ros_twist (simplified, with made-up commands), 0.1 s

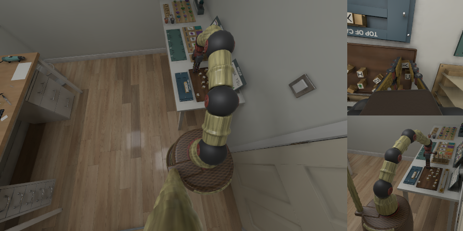R 743 -204 39, 1 0 -100, 100 4 1, 21. Base. Camera 36 175 869, 35 -9 -93, -25 -97 0

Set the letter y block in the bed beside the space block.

twist: {linear: {x: 0.000, y: -0.002, z: 0.094}, angular: {x: 0.01, y: 0.02, z: -0.09}}
gripper: {position: 0.012}
cmd_vel: {linear: {x: 0.000, y: 0.000}, angular: {z: 0.00}}
